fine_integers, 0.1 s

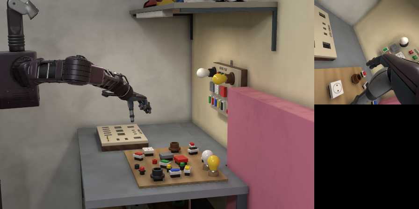R 503 -217 184, 26 -6 -97, 86 46 20, 81, tips 13 -11 103, 20 89 104, 5 90 105, -9 34 56, -18 33 50. Base. Camera -125 -1904 564, 38 91 -18, 92 -39 -2
50257,-21666,18413,15069,24632,1230,8060,1264,-1061,10321,1970,8895,10429,548,8960,10529,-853,3358,5605,-1793,3274,5045,0,0,0

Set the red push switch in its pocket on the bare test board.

47276,-24729,15081,18992,24320,270,8060,1252,-1034,10330,1926,8898,10427,553,8962,10529,-858,3325,5625,-1770,3273,5043,-14,8,0
